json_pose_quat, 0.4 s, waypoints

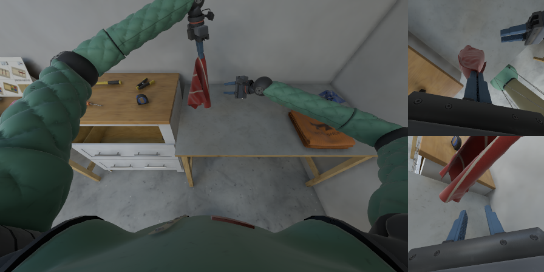R 831 -131 1086, 55 72 -42, 63 -2 78, 36. L 862 13 1252, -3 -12 -99, -86 -50 8, 2. Base. Head 0 53. Camera 141 -3 1552, 60 0 -80, 0 -100 0
{"right": {"position": [0.831, -0.131, 1.086], "rotation": [0.031, 0.471, 0.699, 0.537], "gripper": 0.036}, "left": {"position": [0.862, 0.013, 1.252], "rotation": [0.058, 0.866, -0.496, 0.018], "gripper": 0.002}, "base": [0.000, 0.000, 0.000], "head": [0.000, 0.919]}

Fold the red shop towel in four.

{"right": {"position": [0.813, -0.120, 1.071], "rotation": [-0.128, 0.567, 0.631, 0.514]}, "left": {"rotation": [0.058, 0.866, -0.497, 0.018], "gripper": 0.000}, "base": [0.000, 0.000, -0.001], "head": [-0.001, 0.919]}
